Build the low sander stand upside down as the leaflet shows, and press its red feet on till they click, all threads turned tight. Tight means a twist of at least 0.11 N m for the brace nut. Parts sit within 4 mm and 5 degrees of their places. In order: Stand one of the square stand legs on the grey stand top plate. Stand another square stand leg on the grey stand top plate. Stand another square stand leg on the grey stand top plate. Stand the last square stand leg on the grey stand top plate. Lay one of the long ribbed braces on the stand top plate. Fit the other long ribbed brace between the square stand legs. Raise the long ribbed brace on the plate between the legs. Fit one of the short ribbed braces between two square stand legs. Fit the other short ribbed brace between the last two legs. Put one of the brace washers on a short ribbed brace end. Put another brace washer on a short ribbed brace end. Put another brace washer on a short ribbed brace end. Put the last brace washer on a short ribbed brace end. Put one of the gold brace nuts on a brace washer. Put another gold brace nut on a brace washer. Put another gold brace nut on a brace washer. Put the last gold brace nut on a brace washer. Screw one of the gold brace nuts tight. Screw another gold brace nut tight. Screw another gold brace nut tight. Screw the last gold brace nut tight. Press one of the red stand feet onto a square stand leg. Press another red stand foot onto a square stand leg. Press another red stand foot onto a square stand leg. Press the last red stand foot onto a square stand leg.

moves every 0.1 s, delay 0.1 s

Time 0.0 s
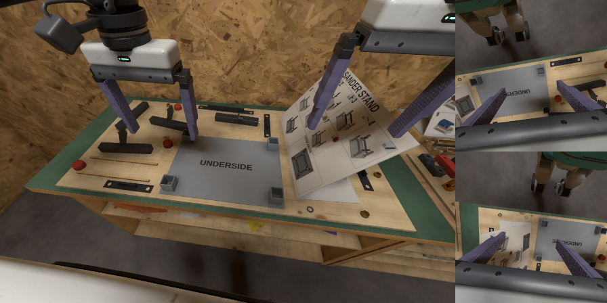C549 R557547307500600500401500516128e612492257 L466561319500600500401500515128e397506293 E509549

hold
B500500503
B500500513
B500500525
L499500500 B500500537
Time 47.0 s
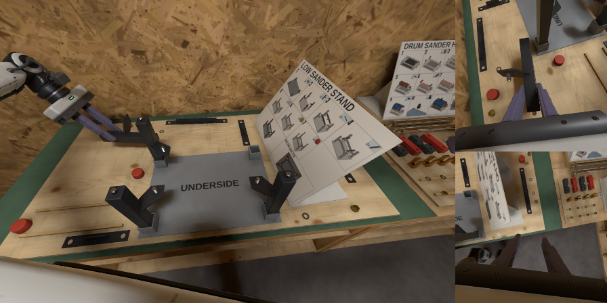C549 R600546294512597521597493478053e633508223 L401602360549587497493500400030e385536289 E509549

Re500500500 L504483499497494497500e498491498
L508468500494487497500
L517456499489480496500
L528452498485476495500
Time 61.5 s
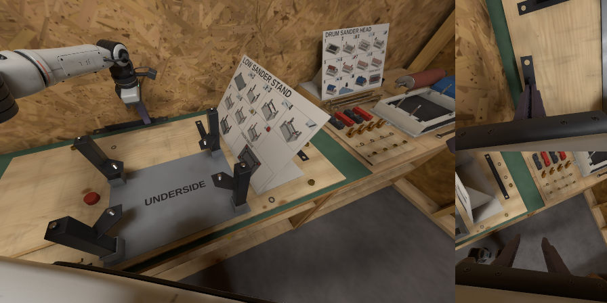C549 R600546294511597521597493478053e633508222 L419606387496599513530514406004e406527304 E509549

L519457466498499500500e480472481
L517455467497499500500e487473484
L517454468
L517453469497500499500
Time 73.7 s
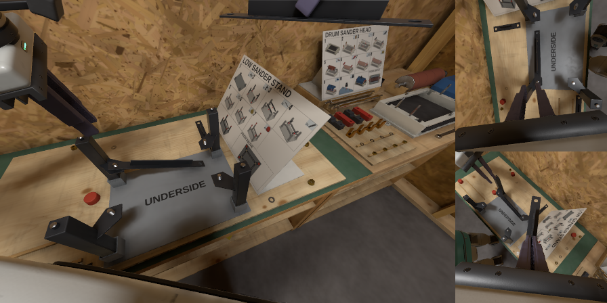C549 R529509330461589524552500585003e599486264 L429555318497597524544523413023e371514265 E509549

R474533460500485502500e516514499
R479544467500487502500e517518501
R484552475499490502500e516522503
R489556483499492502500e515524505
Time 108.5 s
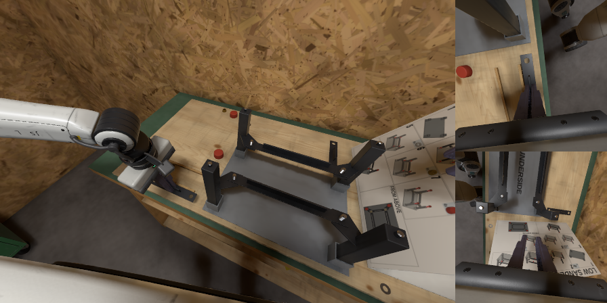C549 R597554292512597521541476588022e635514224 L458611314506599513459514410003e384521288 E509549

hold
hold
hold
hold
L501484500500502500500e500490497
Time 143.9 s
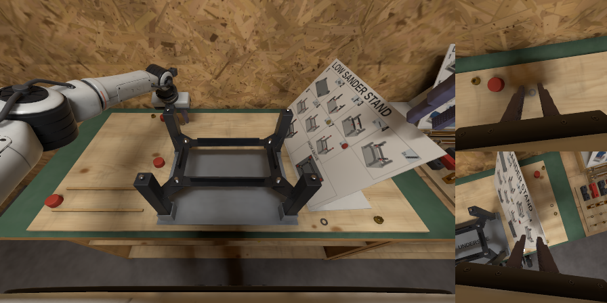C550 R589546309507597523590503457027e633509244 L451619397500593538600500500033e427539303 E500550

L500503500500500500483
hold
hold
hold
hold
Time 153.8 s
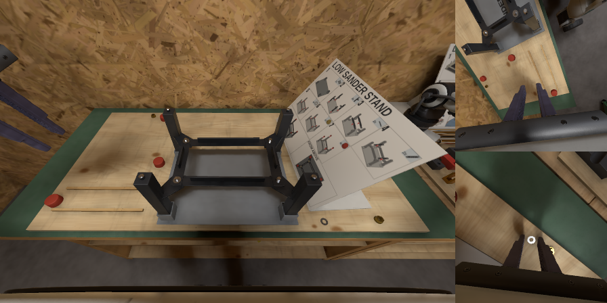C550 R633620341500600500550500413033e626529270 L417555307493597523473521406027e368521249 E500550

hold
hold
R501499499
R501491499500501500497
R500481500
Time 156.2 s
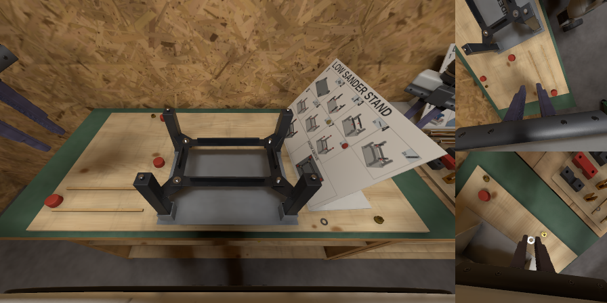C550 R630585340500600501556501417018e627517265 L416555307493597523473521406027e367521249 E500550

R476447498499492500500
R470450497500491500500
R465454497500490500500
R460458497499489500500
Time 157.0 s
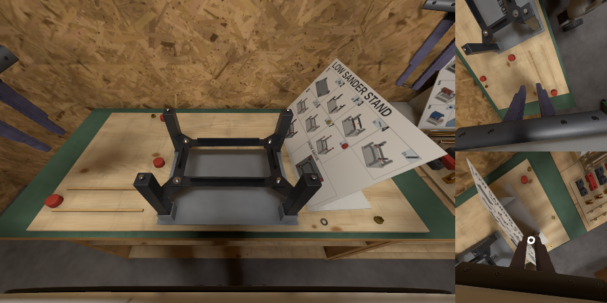C550 R600544338501600500578500438018e617499269 L416555307493597523473521406027e367521249 E500550

R443489497499486501500
R443497497500486500500
R442504496500485500500
R443512496500485501500
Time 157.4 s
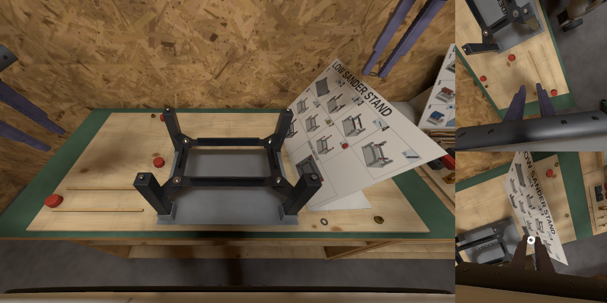C550 R574538337501600500590499456018e608493274 L416555307493597523473521406027e367521249 E500550

R446520497500486501500
R451529497500487501500
R455537497500487501500e484506515
R462543498500488501500
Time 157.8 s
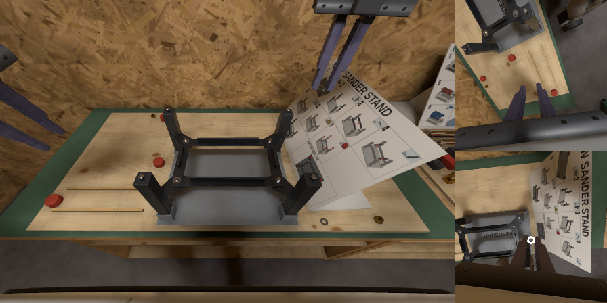C550 R550547335501600500597499477018e600494281 L416555307493597523473521406027e368521249 E500550

R468548498500490501500
R476553499500491501500
R484554499500492501500
R491546500500494501500
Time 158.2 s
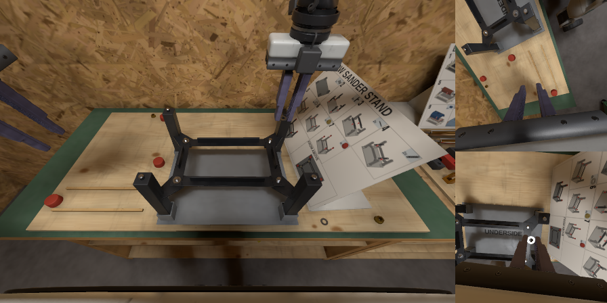C550 R537565334501600500600499492018e595500288 L416555307493597523473521406027e368521249 E500550

R497534500500497500500
R499518500
R500505500
hold
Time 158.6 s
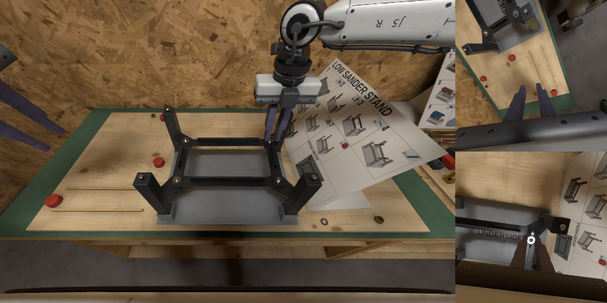C550 R533583334501600500600499499018e594506292 L416555307493597523473521406027e367521249 E500550

hold
hold
hold
R501504506
R502508511
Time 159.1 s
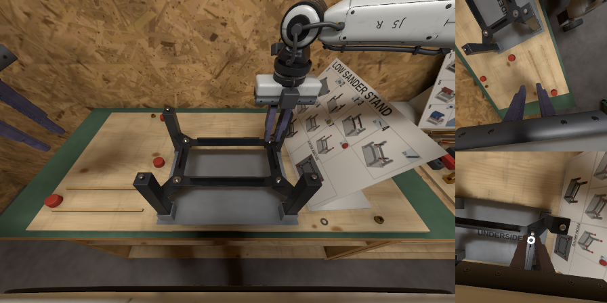C550 R533583334500600500600500499018e594506292 L416555307493597523473521406027e367521249 E500550

R501507509
R500504503
R500503500
R500505500
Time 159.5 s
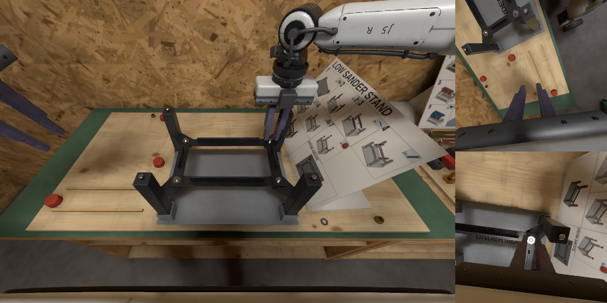C550 R534586338500600500600500499018e593508293 L416555307493597523473521406027e368521249 E500550

R501507500
R501507500
R500505500
hold
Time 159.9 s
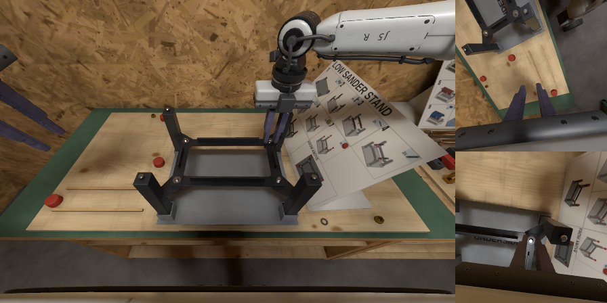C550 R534589338500600500600500499018e593509293 L416555307493597523473521406027e367521249 E500550

hold
hold
R500500500500499500509
hold
hold
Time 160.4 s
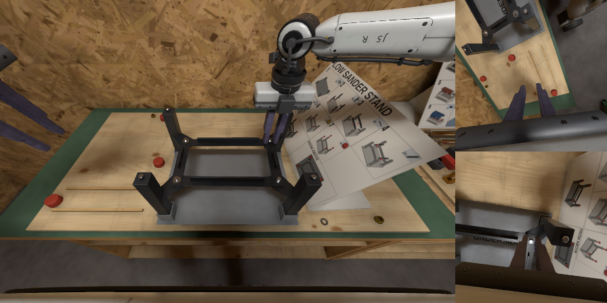C550 R534589338500600500600500500018e593510293 L416555307493597523473521406027e368521249 E500550

hold
hold
hold
R500495500
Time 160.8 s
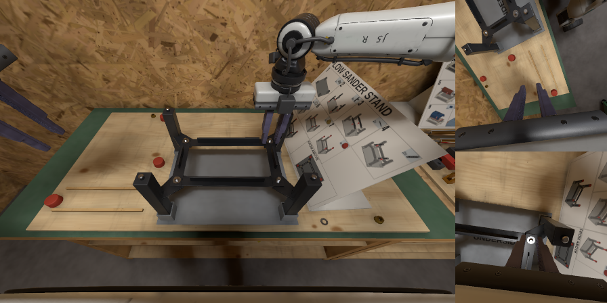C550 R534589338500600500600500500027e593510293 L416555307493597523473521406027e368521249 E500550

R500486500e499490497
R497477493503497502500
R491470481507490504500
R488467473511483505500
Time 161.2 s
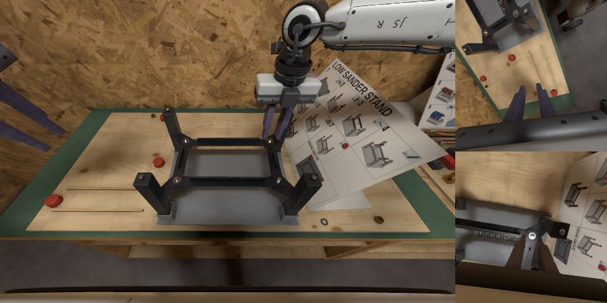C550 R533582335498600503600502504027e594506291 L416555307493597523473521406027e368521249 E500550

R487466471514479505500
R487466471515479505500
R487466472515479504500
R488470474513482502500
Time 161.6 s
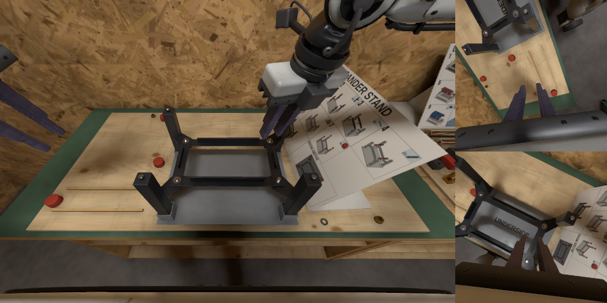C550 R527566322487596523593504535027e605500282 L416555307493597523473521406027e367521249 E500550

R491476479509488501500
R494485487505494501500
hold
R499499499
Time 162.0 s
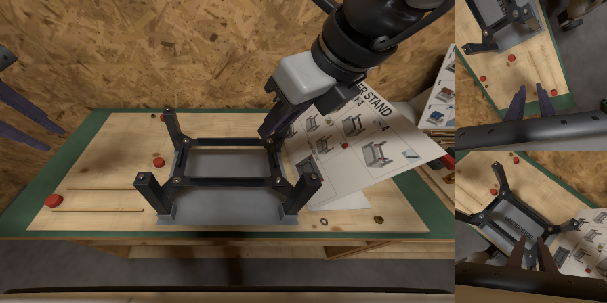C550 R523557315481592533587500550027e609496275 L416555307493597523473521406027e367521249 E500550

hold
hold
B500500497
B500500487
B500500472
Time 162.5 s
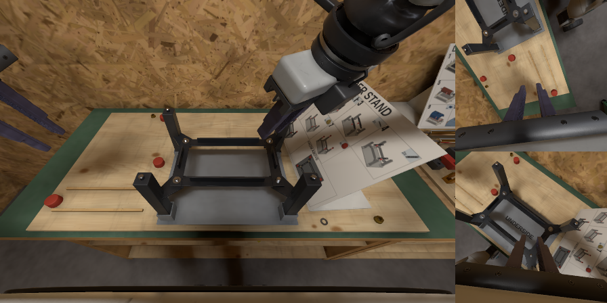C550 R523557315481593533587500550027e609496275 L416555307493597523473521406027e368521249 E500550

L501500501 B500500458
R502500500 B500500447
B500500438
L501500500 B500500432
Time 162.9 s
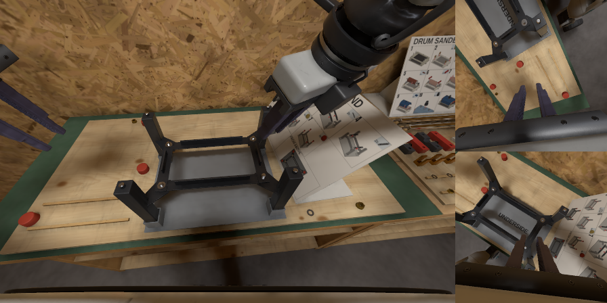C550 R523557315481593533587500550027e609496275 L417555307493597523473521406027e368521249 E500550

B500500430
B500500430
B500500433
B500500440
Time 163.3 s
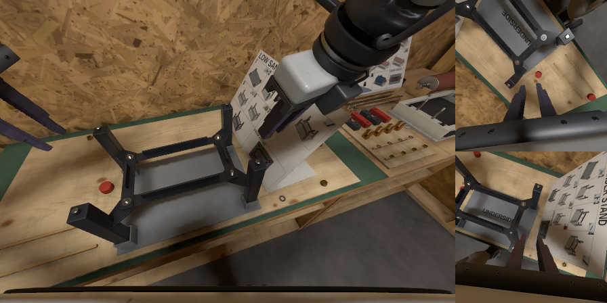C550 R523557314481593533587501550027e610496275 L417555307493597523473520406027e368520249 E500550

B500500449
B500500461
L499500500 B500500474
R499500500 B500500488
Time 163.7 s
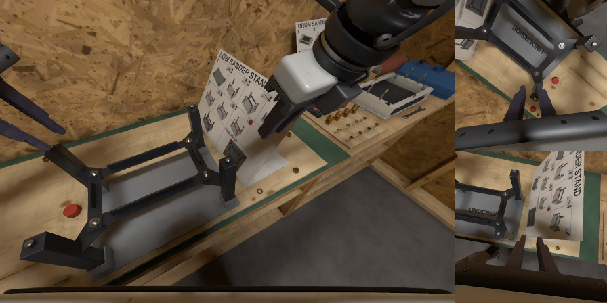C550 R523557314481592533587501550027e610496274 L417555307493597523473520406027e368520251 E500550

L498500499
hold
hold
hold
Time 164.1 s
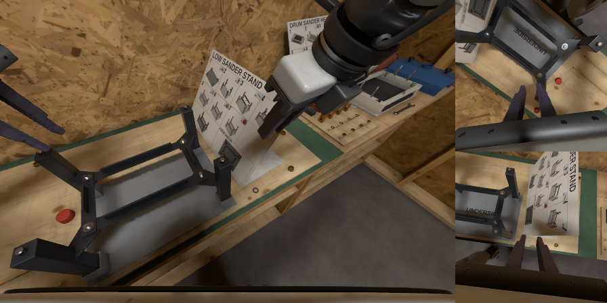C550 R523557315481593533587500550027e610496275 L416555307493597523473520406027e368521249 E500550

R501516499500500500506
R501534498
R502546495
R503553493
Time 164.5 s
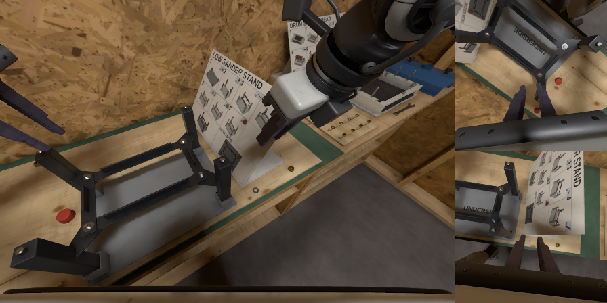C550 R524565314481593533587500550033e610499277 L416555307493597523473521406027e367521249 E500550

R503556494e500521511
R502557496e496521513
R499557501e492524516
R496554506
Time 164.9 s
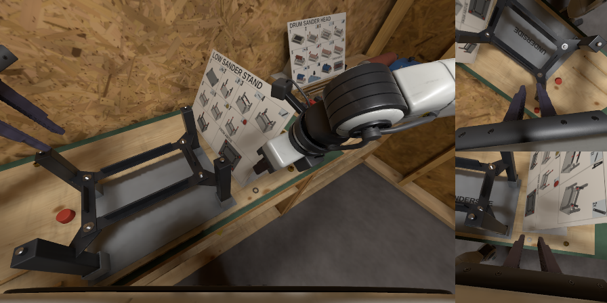C550 R525589312481593533587500550033e610509282 L416555307493597523473521406027e367521249 E500550

R495544508
R496532507
R498517505
hold
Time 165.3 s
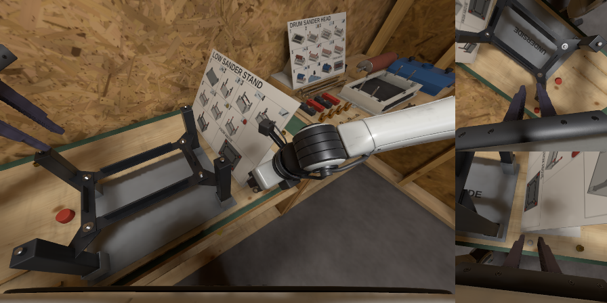C550 R523609314481593532587500550033e606519289 L416555307493597523473521406027e367521249 E500550

R500500500500500499500
hold
hold
R500507500
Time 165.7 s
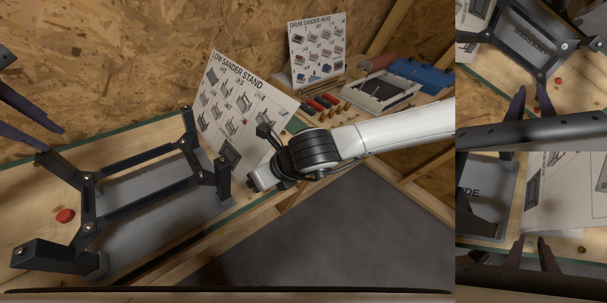C550 R523611315482593533587500550033e605520289 L416555307493597523473521406027e368521249 E500550

R501514500500501501500
R501516500
R501514500e496505503
R500512500e496504503
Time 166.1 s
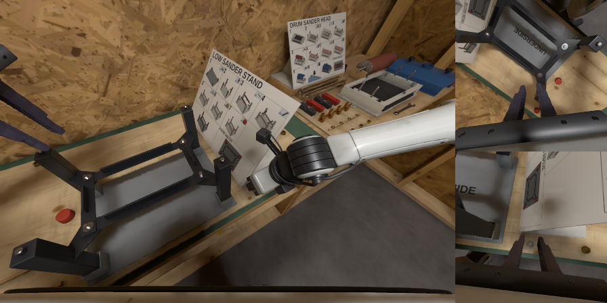C550 R523615315481593533587500549033e605524290 L416555307493597523473521406027e367521249 E500550

R500510500
R500506500
hold
hold
